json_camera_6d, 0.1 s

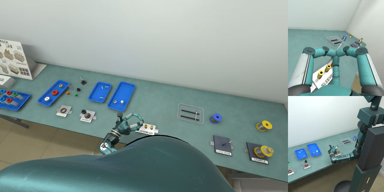R -6 138 717, 91 -30 28, 39 83 -40, 1, tips 0 -9 136, 7 4 137, -8 4 137. Base. Camera 817, 0 -55 -84
{"arm": {"position": [-0.006, 0.138, 0.717], "rotation": [0.114, -0.477, -0.871, 0.392, 0.827, -0.402], "gripper": 0.001, "thumb": [0.000, -0.009, 0.136], "index": [0.007, 0.004, 0.137], "middle": [-0.008, 0.004, 0.137]}, "base": [0.000, 0.000, 0.000]}

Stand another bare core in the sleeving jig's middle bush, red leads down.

{"arm": {"position": [0.002, 0.153, 0.729], "rotation": [0.001, -0.534, -0.845, 0.415, 0.769, -0.486], "gripper": 0.000, "thumb": [0.000, -0.005, 0.134], "index": [0.003, 0.001, 0.133], "middle": [-0.003, 0.001, 0.133]}, "base": [0.000, 0.000, 0.000]}
